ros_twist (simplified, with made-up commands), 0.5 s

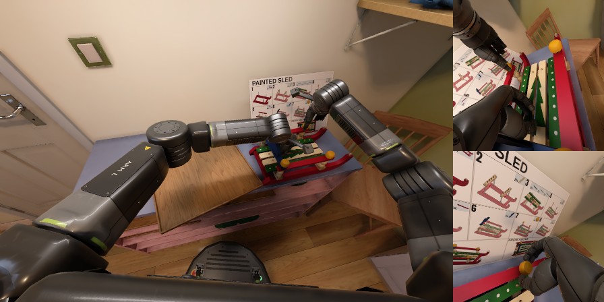R 618 -322 136, -1 0 -100, 89 -46 -1, 30, tips 15 23 124, 23 67 125, 6 70 126, -10 42 56, -22 41 51. L 497 -211 79, 0 0 -100, -73 68 0, 15, tips 15 -32 124, 24 -63 125, 6 -62 125, -10 -40 66, -21 -39 60. Base. Head 3 49. Camera 87 3 581, 63 4 -77, 5 -100 0

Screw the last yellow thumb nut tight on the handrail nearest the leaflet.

right_twist: {linear: {x: -0.001, y: 0.001, z: 0.001}, angular: {x: 0.01, y: -0.01, z: 1.80}}
right_gripper: {position: 0.032}
right_thumb: {thumb_x: 0.000, thumb_y: 0.000, thumb_z: 0.000}
right_index: {index_x: 0.001, index_y: 0.005, index_z: 0.000}
right_middle: {middle_x: 0.000, middle_y: -0.001, middle_z: -0.002}
right_ring: {ring_x: 0.001, ring_y: -0.003, ring_z: 0.011}
right_little: {little_x: 0.001, little_y: -0.003, little_z: 0.012}
left_twist: {linear: {x: -0.001, y: -0.001, z: -0.001}, angular: {x: 0.00, y: 0.00, z: 0.00}}
left_gripper: {position: 0.024}
left_thumb: {thumb_x: -0.002, thumb_y: -0.002, thumb_z: 0.000}
left_index: {index_x: 0.000, index_y: 0.000, index_z: 0.000}
left_middle: {middle_x: 0.000, middle_y: 0.000, middle_z: 0.000}
left_ring: {ring_x: 0.000, ring_y: 0.000, ring_z: 0.000}
left_little: {little_x: 0.000, little_y: 0.000, little_z: 0.000}
cmd_vel: {linear: {x: 0.000, y: 0.000}, angular: {z: 0.000}}
head: {pan: 0.00, tilt: 0.00}
